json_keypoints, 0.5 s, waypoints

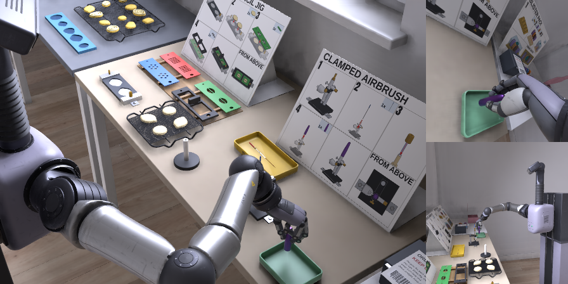R 442 -381 78, 0 0 -100, 59 -81 0, 8, tips 12 28 104, 20 48 105, 5 49 105, -8 36 47. Base. Camera -240 -892 972, 53 59 -61, 74 -68 -1
{"arm": {"points": [441.6, -380.9, 197.9, 433.6, -369.8, 77.9, 449.7, -392.2, 77.9], "thumb": [12.3, 28.1, 104.0], "index": [19.8, 48.0, 105.2], "middle": [4.7, 48.5, 105.1], "ring": [-8.4, 35.9, 46.9]}, "base": [0.0, 0.0, 0.000]}

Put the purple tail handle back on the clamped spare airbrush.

{"arm": {"points": [441.8, -380.7, 281.4, 432.3, -377.0, 161.4, 451.2, -383.6, 161.4], "thumb": [12.9, 37.4, 101.2], "index": [19.0, 43.9, 104.0], "middle": [4.6, 43.0, 102.5], "ring": [-8.4, 35.9, 46.8]}}
